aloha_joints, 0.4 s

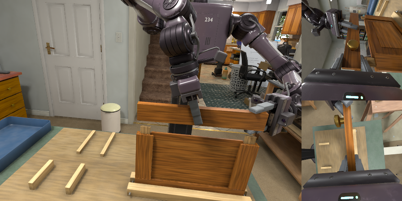R joints 111 16 -129 67 -45 41 -114, 627 -65 280, 2 35 -94, 100 -5 0, 18. L joints 32 43 -44 87 -17 24 -44, 634 77 288, 54 -84 -1, 0 1 -100, 49. Torso joints 850. Base. Camera 1075 -174 495, -93 -4 -36, -6 100 5
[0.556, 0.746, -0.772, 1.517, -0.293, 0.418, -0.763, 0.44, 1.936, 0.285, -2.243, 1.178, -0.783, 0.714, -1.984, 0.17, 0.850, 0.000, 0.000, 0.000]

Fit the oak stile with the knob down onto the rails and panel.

[0.553, 0.744, -0.771, 1.516, -0.288, 0.423, -0.765, 0.58, 1.936, 0.287, -2.242, 1.180, -0.783, 0.712, -1.983, 0.00, 0.850, 0.000, 0.000, 0.000]
